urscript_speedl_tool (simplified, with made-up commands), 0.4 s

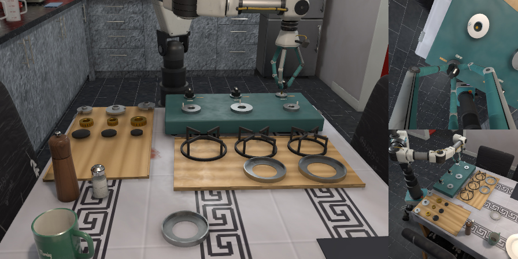R 336 443 1302, 1 100 0, -100 1 -5, 25, tips 0 -19 198, 16 10 199, -16 10 199. Base. Camera 549, 0 44 90, 100 -1 0

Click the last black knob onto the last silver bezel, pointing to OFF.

speedl(in_tool([0.002, 0.003, 0.002, -0.01, 0.00, 0.00]), a=5)
rq_move(239)
set_thumb([0.000, 0.000, 0.000])
set_index([0.000, 0.000, 0.000])
set_middle([0.000, 0.000, 0.000])
set_base([0.000, 0.000, 0.000])
